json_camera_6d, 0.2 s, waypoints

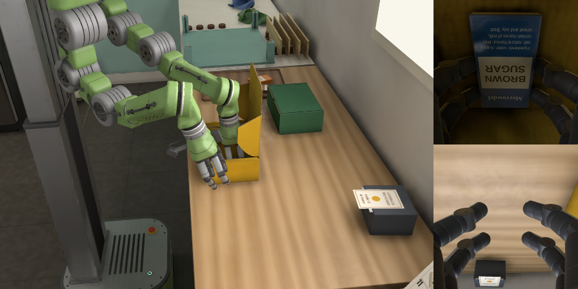R 5 84 1173, 37 76 54, -9 -55 83, 35, tips 18 -25 146, 18 26 147, -18 25 146, -18 -26 147. L 60 56 1428, 15 83 54, -9 -54 84, 53, tips 18 33 147, 18 -35 146, -18 -35 147, -18 34 147. Base. Camera 1711, -3 -84 -55
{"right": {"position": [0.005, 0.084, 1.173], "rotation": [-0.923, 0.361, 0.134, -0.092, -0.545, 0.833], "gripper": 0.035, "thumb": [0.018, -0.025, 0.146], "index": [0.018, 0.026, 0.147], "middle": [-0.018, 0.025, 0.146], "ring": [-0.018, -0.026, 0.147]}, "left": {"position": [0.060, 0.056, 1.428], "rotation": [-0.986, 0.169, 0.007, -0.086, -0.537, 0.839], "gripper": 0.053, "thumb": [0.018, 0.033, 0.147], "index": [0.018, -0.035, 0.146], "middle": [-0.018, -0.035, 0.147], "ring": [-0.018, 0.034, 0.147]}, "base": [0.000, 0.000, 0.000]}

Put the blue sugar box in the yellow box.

{"right": {"position": [0.005, 0.083, 1.173], "rotation": [-0.923, 0.362, 0.134, -0.092, -0.545, 0.833], "gripper": 0.035, "thumb": [0.018, -0.026, 0.146], "index": [0.018, 0.026, 0.146], "middle": [-0.018, 0.026, 0.146], "ring": [-0.018, -0.026, 0.146]}, "left": {"position": [0.060, 0.057, 1.429], "rotation": [-0.985, 0.171, 0.008, -0.086, -0.535, 0.841], "gripper": 0.056, "thumb": [0.018, 0.036, 0.147], "index": [0.018, -0.037, 0.146], "middle": [-0.018, -0.037, 0.147], "ring": [-0.018, 0.036, 0.147]}, "base": [0.000, 0.000, 0.000]}
